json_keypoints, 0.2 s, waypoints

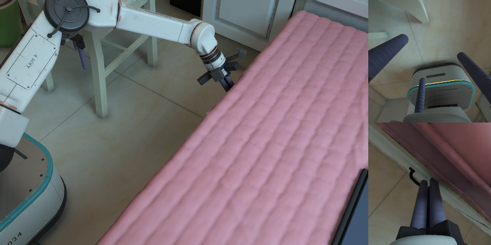R 741 -543 340, 14 -56 -82, -5 -83 56, 8. L 513 -16 384, 0 0 -100, 0 -100 0, 116. Camera -46 -853 1179, 54 35 -77, 57 -82 2
{"right": {"points": [724.2, -476.0, 437.6, 742.0, -531.7, 331.8, 740.7, -554.9, 347.5]}, "left": {"points": [513.6, -15.9, 504.2, 513.5, -83.8, 384.2, 513.4, 52.2, 384.3]}}

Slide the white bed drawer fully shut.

{"right": {"points": [723.4, -464.8, 441.9, 741.3, -524.2, 338.7, 740.4, -540.7, 350.0]}, "left": {"points": [513.4, -16.9, 504.3, 513.4, -84.8, 384.2, 513.3, 51.2, 384.4]}}
